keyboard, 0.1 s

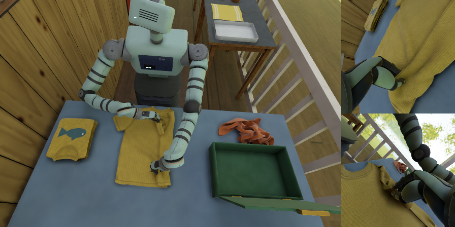R -37 863 490, 44 90 -2, 90 -44 -4, 0, tips 14 37 103, 19 48 105, 4 45 104. L -9 873 207, 20 96 -17, 97 -22 -12, 0, tips 14 -35 103, 18 -48 105, 3 -48 104. Base. Camera 1697, 4 85 53, 100 -5 0

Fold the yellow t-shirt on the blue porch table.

R> thumb -1 -9 3 index 1 6 2 middle -1 3 1 L> thumb -1 8 4 index 1 -6 2 middle 1 -3 1
